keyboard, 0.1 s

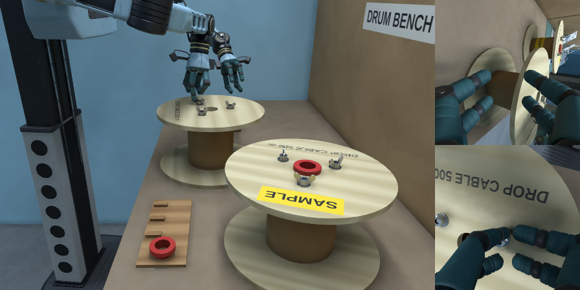R -72 293 1062, -11 95 -29, -32 24 92, 1, tips 1 -4 134, 19 13 105, -19 12 106, -19 -12 106. L 68 294 1234, 24 54 -81, 5 -84 -55, 38, tips 19 27 131, 19 -27 131, -19 -27 131, -19 27 131. Base. Camera 1299, 0 40 92, 100 0 0

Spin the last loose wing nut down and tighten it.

R> d10 s2 x1
